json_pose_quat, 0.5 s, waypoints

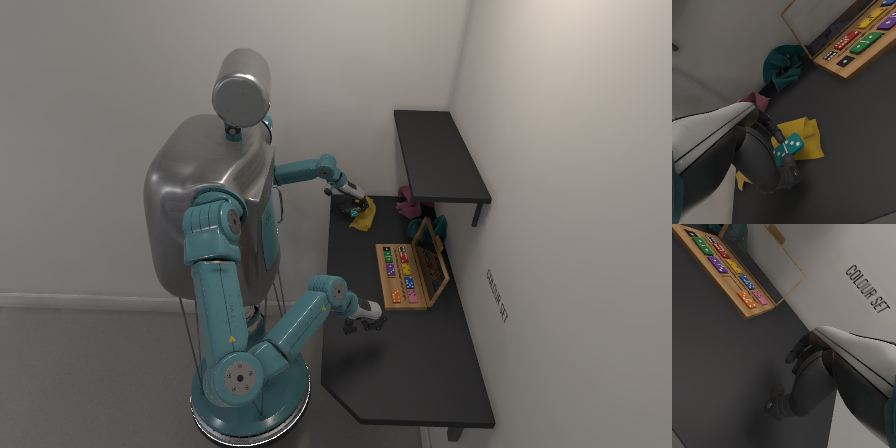R 402 -216 73, 0 0 -100, 97 25 0, 23, tips 16 21 106, 16 73 108, 6 44 74. L 383 349 42, 0 0 -100, -99 -12 0, 11, tips 17 -28 107, 18 -64 108, 7 -44 65. Base. Camera 322 -902 961, 0 79 -61, 100 2 3
{"right": {"position": [0.402, -0.216, 0.073], "rotation": [0.002, -0.611, -0.792, 0.002], "gripper": 0.023, "thumb": [0.016, 0.021, 0.106], "index": [0.016, 0.073, 0.108], "middle": [0.006, 0.044, 0.074]}, "left": {"position": [0.383, 0.349, 0.042], "rotation": [0.001, -0.749, 0.662, 0.001], "gripper": 0.011, "thumb": [0.017, -0.028, 0.107], "index": [0.018, -0.064, 0.108], "middle": [0.007, -0.044, 0.065]}, "base": [0.000, 0.000, 0.000]}

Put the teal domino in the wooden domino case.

{"left": {"position": [0.441, 0.155, 0.043], "rotation": [0.000, -0.734, 0.679, -0.001], "gripper": 0.000, "thumb": [0.017, -0.029, 0.105], "index": [0.019, -0.059, 0.107]}}
